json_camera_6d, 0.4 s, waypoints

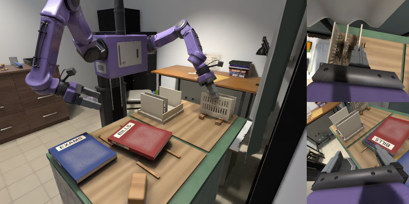R -243 -8 699, 81 32 49, 31 46 -83, 94. L 313 -32 815, 45 89 -1, -66 33 -68, 3. Base. Camera 433, 0 -92 -40
{"right": {"position": [-0.243, -0.008, 0.699], "rotation": [0.493, -0.826, -0.273, 0.315, 0.462, -0.829], "gripper": 0.094}, "left": {"position": [0.313, -0.032, 0.815], "rotation": [0.606, -0.310, -0.733, -0.657, 0.325, -0.681], "gripper": 0.003}, "base": [0.000, 0.000, 0.000]}

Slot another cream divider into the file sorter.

{"right": {"position": [-0.244, -0.008, 0.699], "rotation": [0.492, -0.827, -0.273, 0.315, 0.461, -0.829], "gripper": 0.094}, "left": {"position": [0.266, -0.086, 0.796], "rotation": [0.650, -0.309, -0.694, -0.623, 0.307, -0.719], "gripper": 0.000}, "base": [0.000, 0.000, 0.000]}
